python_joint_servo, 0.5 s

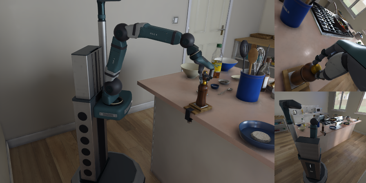R joints 9 5 93 45 0, 593 -67 162, 0 0 -100, 99 -15 0, 3, tips 4 32 125, 27 57 126, 7 44 70. Torso joints 481. Base. Camera 457 -1208 578, -18 90 -41, 98 20 2
arm.servo_j([0.154, 0.088, 1.628, 0.777, 0.002])
arm.gripper.move(0.003)
arm.move_thumb(0.004, 0.032, 0.125)
arm.move_index(0.027, 0.057, 0.126)
arm.move_middle(0.007, 0.044, 0.070)
torso.move(0.481)
base.move(0.000, 0.000, 0.000)

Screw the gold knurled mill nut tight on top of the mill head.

arm.servo_j([0.155, 0.088, 1.629, 0.777, 0.001])
arm.gripper.move(0.000)
arm.move_thumb(0.019, 0.042, 0.121)
arm.move_index(0.019, 0.048, 0.121)
